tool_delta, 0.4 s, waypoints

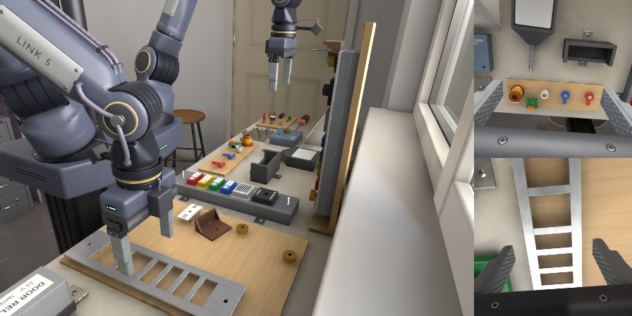R -134 328 387, 0 100 1, 42 -1 91, 87. L 126 145 875, 0 100 0, -43 0 -90, 110. Base. Camera 1149, 1 40 92, 100 -3 0

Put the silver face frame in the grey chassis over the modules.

R502500536501500501500 L500500500 B500500500
